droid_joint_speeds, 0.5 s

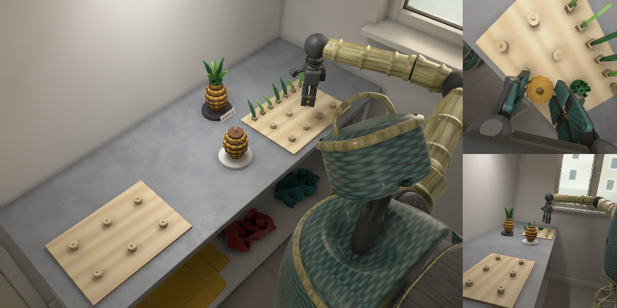R joints 130 77 51 102 -82 -89 -17, 653 -585 914, 0 0 -100, 64 -77 0, 46. Torso joints 533. Base. Camera -132 499 1997, 51 -45 -73, -66 -75 -1

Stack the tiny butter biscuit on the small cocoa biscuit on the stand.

[-0.02, -0.25, 0.06, 0.14, 0.17, 0.06, 0.17, 0.62, -0.003, 0.000, 0.000, 0.000]
